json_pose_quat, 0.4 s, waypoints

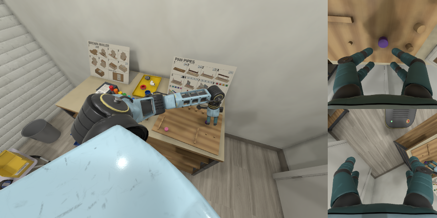R 365 -263 406, 0 0 -100, 0 100 0, 112, tips 19 -66 131, 19 66 131, -19 66 131, -19 -66 131. L 565 161 60, 14 -22 -97, 84 54 0, 39, tips 18 27 131, 19 -28 131, -19 -27 131, -19 27 131. Base. Head 52 53. Camera 99 58 659, 37 48 -80, 79 -61 0
{"right": {"position": [0.365, -0.263, 0.406], "rotation": [0.001, 0.000, -1.000, -0.001], "gripper": 0.112, "thumb": [0.019, -0.066, 0.131], "index": [0.019, 0.066, 0.131], "middle": [-0.019, 0.066, 0.131], "ring": [-0.019, -0.066, 0.131]}, "left": {"position": [0.565, 0.161, 0.060], "rotation": [0.115, 0.474, 0.871, -0.063], "gripper": 0.039, "thumb": [0.018, 0.027, 0.131], "index": [0.019, -0.028, 0.131], "middle": [-0.019, -0.027, 0.131], "ring": [-0.019, 0.027, 0.131]}, "base": [0.000, 0.000, 0.000], "head": [0.911, 0.919]}

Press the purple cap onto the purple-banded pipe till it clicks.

{"left": {"position": [0.567, 0.162, 0.032], "gripper": 0.011, "thumb": [0.018, 0.012, 0.127], "index": [0.019, -0.005, 0.125], "middle": [-0.019, -0.004, 0.124], "ring": [-0.019, 0.005, 0.125]}, "head": [0.910, 0.920]}
